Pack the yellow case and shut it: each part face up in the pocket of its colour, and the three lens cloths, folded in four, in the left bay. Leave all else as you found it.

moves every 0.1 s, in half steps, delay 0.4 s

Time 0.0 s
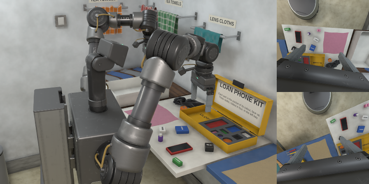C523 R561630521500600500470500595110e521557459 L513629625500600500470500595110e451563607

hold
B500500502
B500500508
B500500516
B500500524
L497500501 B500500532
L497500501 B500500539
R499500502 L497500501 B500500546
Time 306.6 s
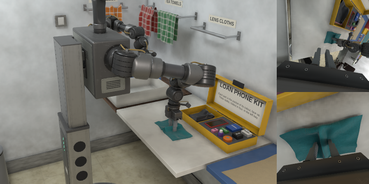C523 R548717624500600501543501410034e575620578 L516663693527581447537441428016e449595767

R501502498500500500493
R501502498500500500494
R500502500499500502494
R500502500499500502495
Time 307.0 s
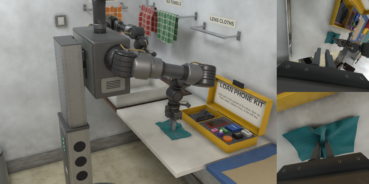C523 R548717625500600501543500410013e575620578 L516663693527581447537441428016e449595766

R500502500500500500495
hold
hold
hold
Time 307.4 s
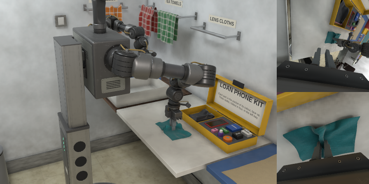C523 R548717624500600500543501410010e575620578 L516663693527581447537441428016e449595766

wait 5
R498490499
R498474499
R500456500
R500446500500498500500
R500440500500496500500e507448504
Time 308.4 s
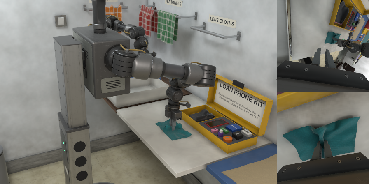C523 R548717624500600501543501410010e575620578 L516663693527581447537441428016e449595767

R500440500500494500500
R499440502500494500500
R501442503499492502500e503444504
R500452504499486502500e500438512
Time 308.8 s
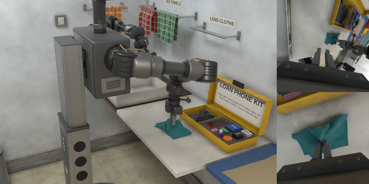C523 R547708624500600501544501410008e576614578 L516663693527581447537441428016e449595766

R500462504500478500500e498446512 Le499496502
R499474502498472499500
R499480502500468500500
R500482504499466502500
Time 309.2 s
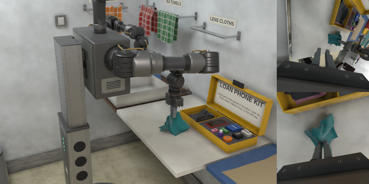C523 R548696625500600501549501413008e578604578 L516663693527581447537441428016e449595767

R500484504500464500500
R502484505500464500500
R500484504500464500500
R500486504500466500500
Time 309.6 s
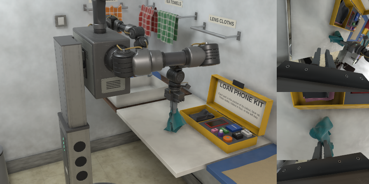C523 R547691626500600501565501424008e577595580 L516663693527581447537441428016e449594766

R502486505500464500500
R503486506500464500500
R504488505500464500500
R504492505500466500500
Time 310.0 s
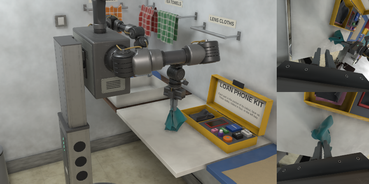C523 R547688627500600500582501443002e577592580 L516663693527581447537441428016e449594766

R506492506500466500500
R506494506500464500500
R506494506500464500500
R508496507500464500500e497488505
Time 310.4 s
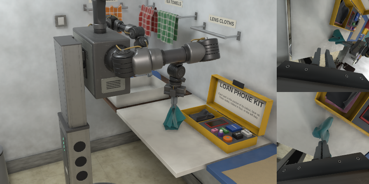C523 R548685628500600500594501466002e576590581 L516663693527581447537441428016e449594766

R508496507500464500500e497486505
R508498507500464500500
R508500507500466500500
R509500508500466500500
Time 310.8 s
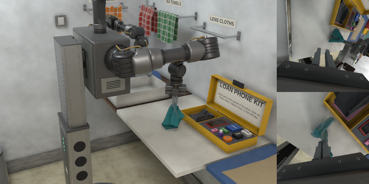C523 R549684629499600500600501491002e576588581 L516663693527581447537441428016e449594766

R509500508500464500500
R509500508500464500500
R509500508500466500500
R509500505500472500500
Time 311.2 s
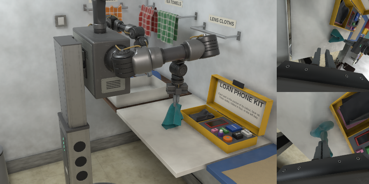C523 R551684630499600500599501515002e576586582 L516663693527581447537441428016e449594766

R505500503500480500500
R502500501502490501500
hold
hold
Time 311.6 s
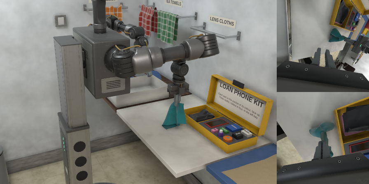C523 R553684632499600499592501539002e575586583 L516663693527581447537441428016e449594766

hold
hold
hold
hold
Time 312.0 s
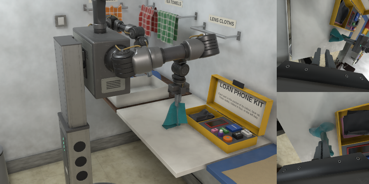C523 R553684632499600500589501546002e575586583 L516663693527581447537441428016e449594766

hold
hold
hold
hold
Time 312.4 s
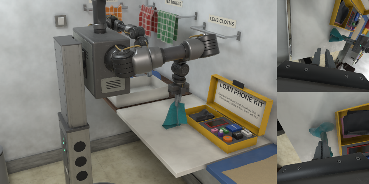C523 R553684632499600500589501545002e575586583 L516663693527581447537441428016e449594766

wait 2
R497482501498504499500 L501500498498504495540
R496460503498508499500 L501500498497510489540
R493438505500510500500 L501500498495516481540
R491424504500514500500 L500500496495520476527
R490418506500516500500e485436494 L501500494493522475500
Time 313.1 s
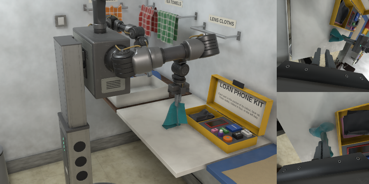C523 R553684632499600500589501545002e575586583 L516663693527581447537441428016e449594766

R489424508500520500500 L502500492493522475500
R491446508500526500500 L503500495494518478500
R494468506500534500500 L502502497496514479500
R495480504500538500500 L504502497497512480500
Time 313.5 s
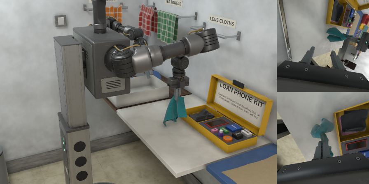C523 R552673633499600500592501539002e574578582 L517663693531576442522435427060e445597767

R496482503500540500500 L504500497498512483500
R494482503500538500500 L503500495498512483500
R494480506500538500500e489472503 L501500494496510482500
R494480506500538500500e485464506 L500502496496510482500
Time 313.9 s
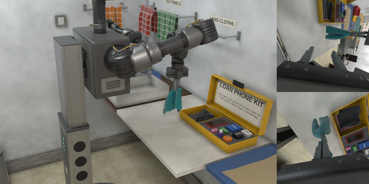C523 R550661635500600500598500521002e572569582 L517663691534568435502431428059e441601768

R493480505500540500500e486470504 L499502497497512480500
R493482505500540500500 L502502497497512480500
R495482504499540502500 L503502495498510483500
R495482504499538502500 L503500495498510483500
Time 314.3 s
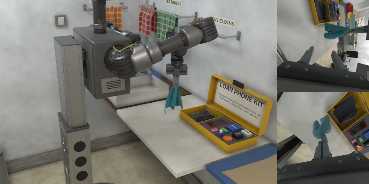C523 R549657635500600500600500494002e571566582 L518663690537563431487430430059e438604768

R493484505500538500500 L503500495496512482500
R493484505500540500500 L500500496496512482500
R493486505500538500500 L500500496496510482500
R494486506500538500500 L500502496499510481500
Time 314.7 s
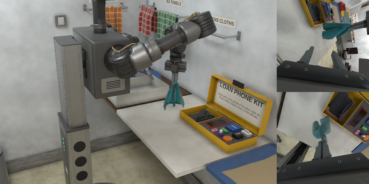C523 R548653637500600500594501466002e569562583 L518664690539556427472432432059e436606768

R494488506500538500500 L503502495499510481500
R495488504500540500500e493488505 L503500495497508480500
R494490503500540500500e488480505 L503500495497506480500
R494490503500538500500e485474506 L502500497499506481500
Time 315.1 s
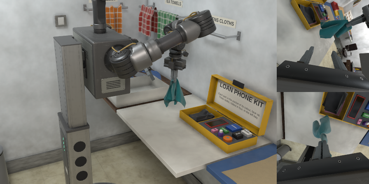C523 R547650638499600500581501442002e568561583 L518664689540550423458435436059e435609768

R493492505500538500500e488480505 L502500497499506481500
R494492503500538500500 L502500497497506480500
R495494504500538500500 L503500495497506480500
R495494504500540500500 L503500495497506480500
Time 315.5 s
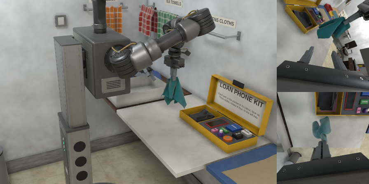C523 R546648639500600500562501422002e567558584 L519664688542543420446441440059e434611768

R494494506500540500500 L503500495499506481500e503504499
R494494503500538500500 L500500496499506481500
R494494503500538500500 L502498497497506480500
R494496503500540500500 L501500494497506480500
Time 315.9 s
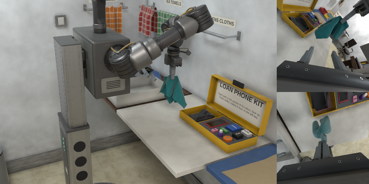C523 R544646640500600501539501408002e565556585 L519664687544536418436448443059e433613768

R495496504500540500500 L503498495497506480500
R495496504500538500500 L503500495499506481500
R495494504500538500500 L503500495499506481500
R496496503500540500500e495494504 L501500494498504483500
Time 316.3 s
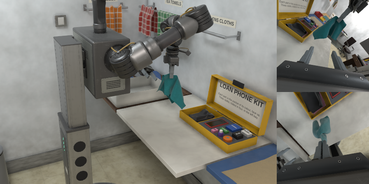C523 R543645640500600501512501401002e565556586 L520664686544529415427457447059e434615767

R497498501500540500500e492486502 L500500496498502483500
R498498499500538500500e488480500 L500500496500502484500
R498498499500538500500 L503500495500502484500
R500500500500538500500 L503500495500502484500
